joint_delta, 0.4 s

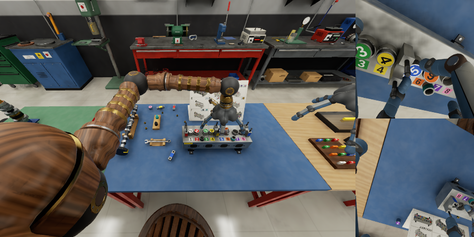R joints 68 102 -80 98 103 -98 -59, 653 -456 302, 0 0 -100, 0 100 0, 195, tips 0 -110 179, 146 0 157, 0 109 179, -146 0 157. L joints 23 88 -89 104 89 -83 -95, 620 -63 135, 1 -14 -99, 100 7 0, 29, tips 0 24 178, 116 0 177, -2 -24 178, -115 0 177. Torso joints 264. Base. Head 20 46. Camera 113 25 690, 65 24 -72, 35 -94 0

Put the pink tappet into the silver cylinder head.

R499500500500500500501500t500500500i500500500r500500500 L524535544500548467477513t500506500i522500487m501494500r479500489 B500500500
